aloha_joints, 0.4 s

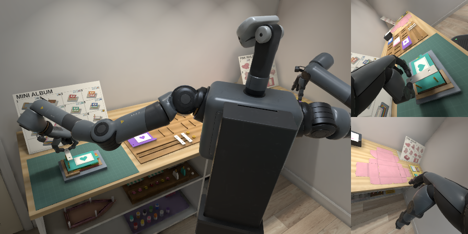R joints 27 79 -12 130 65 -82 50, 538 -282 338, 0 0 -100, 100 0 0, 96, tips 17 -13 122, 29 106 123, 6 107 125, -18 107 121. L joints -38 54 61 58 95 -101 -101, 59 736 98, 1 1 -100, -82 57 0, 6, tips 17 -30 108, 25 -60 109, 6 -45 64, -13 -42 57. Torso joints 719. Base. Camera -700 115 847, 84 15 -52, 21 -97 7
[-0.662, 0.943, 1.062, 1.012, 1.653, -1.754, -1.764, 0.06, 0.017, -0.030, 0.108, 0.025, -0.060, 0.109, 0.006, -0.045, 0.064, -0.013, -0.042, 0.057, 0.472, 1.387, -0.209, 2.265, 1.128, -1.426, 0.867, 1.00, 0.017, -0.013, 0.122, 0.029, 0.106, 0.123, 0.006, 0.107, 0.125, -0.018, 0.107, 0.121, 0.719, 0.000, 0.000, 0.000]

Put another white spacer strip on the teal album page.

[-0.643, 0.944, 1.056, 0.955, 1.642, -1.739, -1.845, 0.00, 0.018, -0.036, 0.105, 0.025, -0.055, 0.106, 0.006, -0.045, 0.064, -0.013, -0.042, 0.057, 0.470, 1.387, -0.207, 2.265, 1.128, -1.425, 0.867, 1.00, 0.017, -0.013, 0.122, 0.029, 0.106, 0.124, 0.006, 0.107, 0.125, -0.018, 0.107, 0.121, 0.719, 0.000, 0.000, 0.000]
